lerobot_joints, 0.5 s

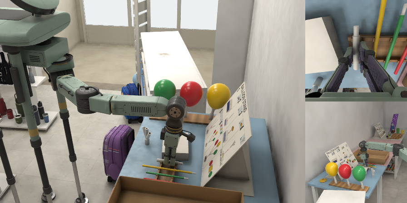R joints 48 97 -92 53 -83 98 2, 833 -246 36, -9 -1 -100, 5 -100 0, 13. Torso joints 618. Base. Camera 1075 -1251 877, -26 84 -48, 96 29 -2
{"j1.pos": 47.7, "j2.pos": 97.2, "j3.pos": -92.4, "j4.pos": 52.6, "j5.pos": -82.8, "j6.pos": 97.5, "j7.pos": 2.1, "grip.pos": 11, "t1.pos": 618.4, "forward.pos": 0.0, "left.pos": 0.0, "turn_left.pos": 0.0}

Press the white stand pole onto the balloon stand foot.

{"j1.pos": 51.6, "j2.pos": 100.1, "j3.pos": -90.1, "j4.pos": 60.5, "j5.pos": -82.5, "j6.pos": 95.5, "j7.pos": 8.4, "grip.pos": 0, "t1.pos": 618.4, "forward.pos": 0.0, "left.pos": 0.0, "turn_left.pos": 0.0}
